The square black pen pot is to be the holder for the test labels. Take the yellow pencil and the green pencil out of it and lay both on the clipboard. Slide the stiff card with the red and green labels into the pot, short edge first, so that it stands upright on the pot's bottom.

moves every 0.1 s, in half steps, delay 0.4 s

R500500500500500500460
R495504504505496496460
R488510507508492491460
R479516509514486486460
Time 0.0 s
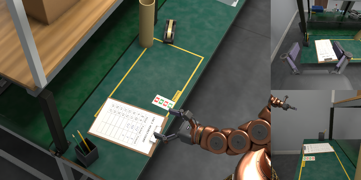C553 R520782429420529552552492585096e610722411

R473522511519480482460
R470524514522476480460
R470526514525476480465
R470524514525476480500
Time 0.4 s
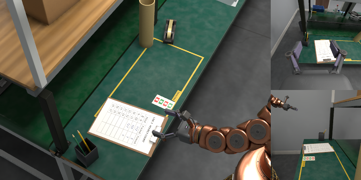C553 R518784430419530550548486586079e610722410

R471526515525476480500
R473524517523474481500
R472526513523474481500
R470522514525474483500
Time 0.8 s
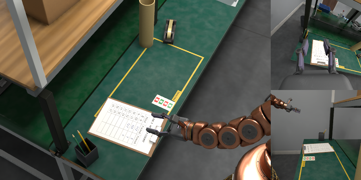C553 R511790433416535541528463588038e605724407

R470524514526474484500
R471524515524474486500
R470522514524474486500
R470520514526474487500
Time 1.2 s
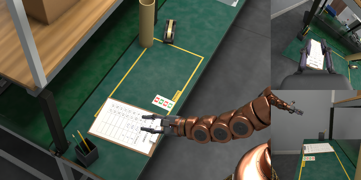C553 R504795436414539533507445583030e599726411

R470522514526474487500
R470524514526472487500
R470524514526472487500
R473524514524472488500
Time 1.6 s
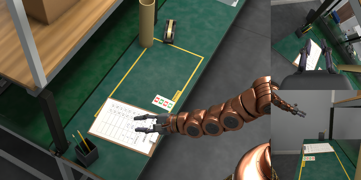C553 R498800439413543525486431571030e593727419

R473524514525474490500
R471524515527474491500
R472522513527472491500
R472522513525472490500
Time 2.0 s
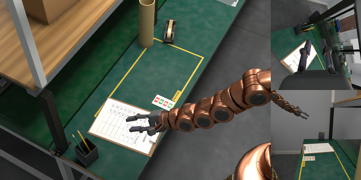C553 R493804441413547517469423555030e588729426

R473524514525472490500
R470524514525472493500
R472522513526470494500
R473524511525470493500
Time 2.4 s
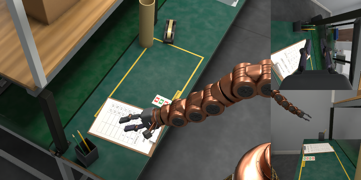C553 R486810445415551509453417529030e580733437

R474524513525472493500
R471522515525472496500
R472522513525470496500
R472522513525470496500
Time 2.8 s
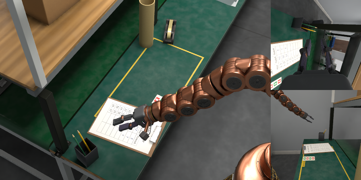C553 R480815447417555500445417503030e575737448

R472520513526472497500
R474524513524472498500
R473520514524472498500
R471520515524472498500
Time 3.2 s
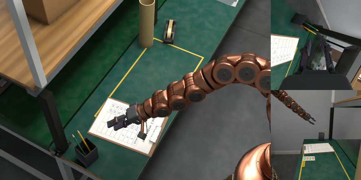C553 R474819450419559493444421476030e571744459

R472520513524472498500
R472524513524470498500e478542492
R472524513524470498500e462516482
R469522515526470500500e455508480
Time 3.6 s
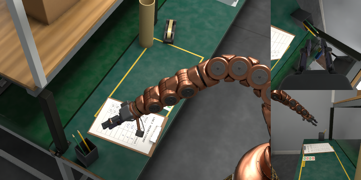C553 R468824453422562487451428451030e570757467

R469518512524470501500e456514474
R470520511524470501500e453512476
R469518512524470501500e447510476
R470520514524468501500e447510481
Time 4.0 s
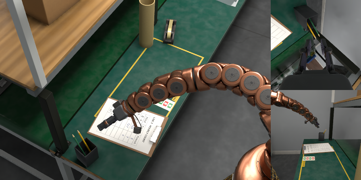C553 R464830455426565482461437433030e566764467

R470520511524468501500e447510486
R476518512521472504500e458514493
R481514508515476503500e469510499
R488510507510484502500
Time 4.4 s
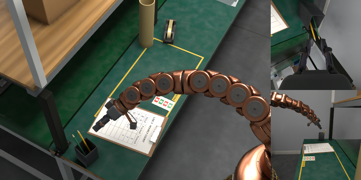C553 R457834458431569476481451415030e554768461

hold
R500500500
hold
R500500500
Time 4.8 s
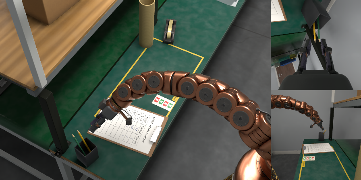C553 R452838460435570473497462408030e546770460

R499502498
R490512498502500499500
R478524495
R467536491
R462542487501502502490
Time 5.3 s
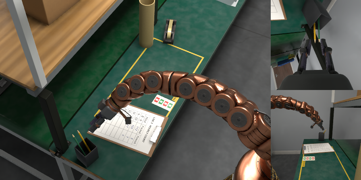C553 R452838460435570472498462408030e546770460

R463544486
R467534488
R478526492
R487518493
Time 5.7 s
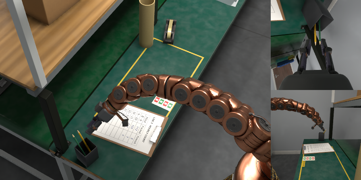C553 R447843459435571473498462407030e539777455

R492510496
hold
hold
R502498499500500500487
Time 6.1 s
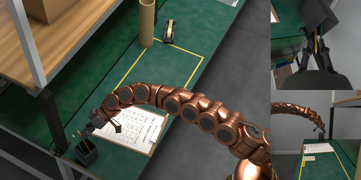C553 R441850457435571474497463407020e534784452

hold
hold
hold
hold
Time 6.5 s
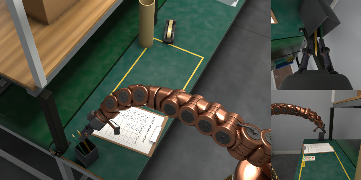C553 R440851456435571474497463407020e533785451

hold
hold
hold
R495480507
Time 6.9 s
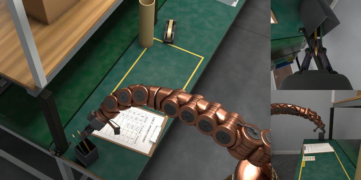C553 R440851456435571474497463407006e533784451

R489456514
R481428521
R476412524
R479406525497502500500
R480406526493508498500
R493434523488518494500e493488508
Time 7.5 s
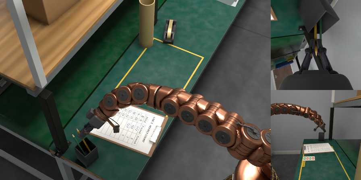C553 R439845458435571474497463407006e532782452

R507470515482526491500
R516494510481532489500
R522508508481534489500
R525512506481534489500
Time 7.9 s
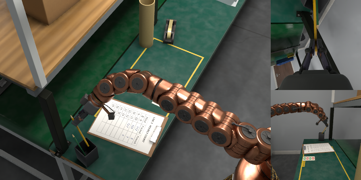C553 R435826463435571474493460409006e530778454

R527516504481532489500
R525516506481532489500
R525516503480534491500
R524512504481534492500
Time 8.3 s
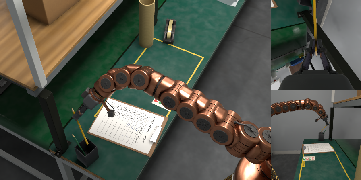C553 R437825465435573479472451417006e532774453

R525516503481534489500
R523512507482534491500
R523514507481534492500
R525518503481534492500e517498496
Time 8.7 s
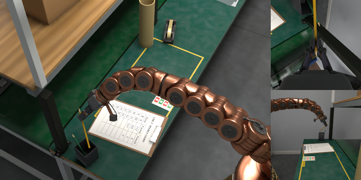C553 R443828466435574484451443434006e537769453

R525516506481534492500
R523512507481534492500e513490507
R523514507481534492500e515482516
R527516504481534492500e519488511
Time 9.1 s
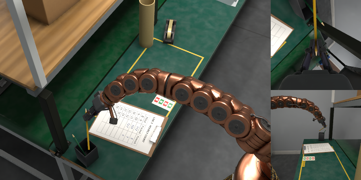C553 R448832467437577490432439460006e543767453

R525514503481534495500e519494508
R524512504481534495500e516488513
R525518506482534494500e511484517
R526516507482536494500
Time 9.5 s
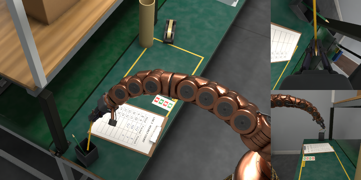C553 R454835468439579494422439486006e546765454

R525514506481536495500
R525512506480536498500
R524514504482534497500
R525514503482534497500
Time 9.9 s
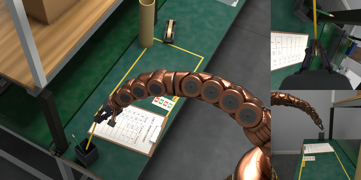C553 R458838469441580498420441511006e549763457

R524514504482536497500
R525516506482536497500
R527518504482536497500
R525514506482536497500
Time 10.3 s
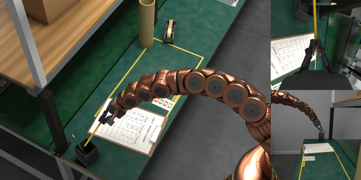C553 R464841470443582503426447541006e552760459

R524514504480536498500
R524514504483536498500
R525514506483536498500
R524516504483536498500
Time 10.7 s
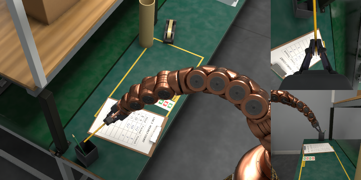C553 R469844471446584507439455565006e553758460

R524516504482536499500
R524514504483536501500
R524512504484536500500
R524514504484536500500
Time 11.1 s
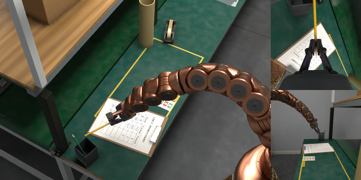C553 R474847472449585510458465584006e553756459

R525516506484536500500e492492481
R525514506484536500500e490492478
R524514504484536500500e490494475
R524514504484536500500e491496473
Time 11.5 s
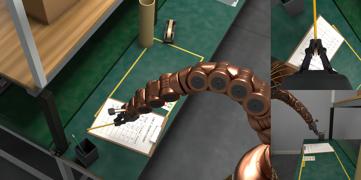C553 R479850473452587513482475595006e553754457

R524516504484536500500e493500472
R524516504486536501500e494504474
R524514504486536501500e497504474
R520512502488532502500e498504478
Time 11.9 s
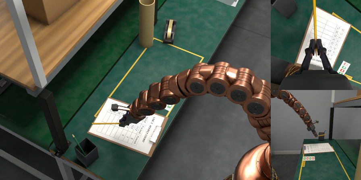C553 R484853474456588516508486599006e551753452

R514508502491524502500e499504483
R506504501496512501500e500502490
R503500500497504500500
hold
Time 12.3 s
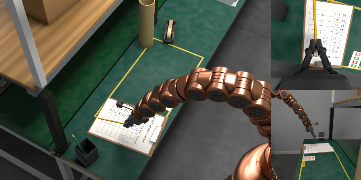C553 R489856475459590517533497594006e550754447

hold
hold
R504518499
R509538498
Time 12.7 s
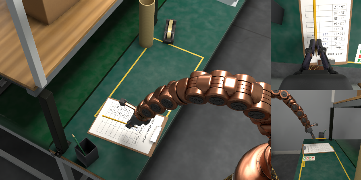C553 R490857475460590518541500591006e550754446

R515558496e487536500
R518566493e486542501
R516562497e487540506
R513548497
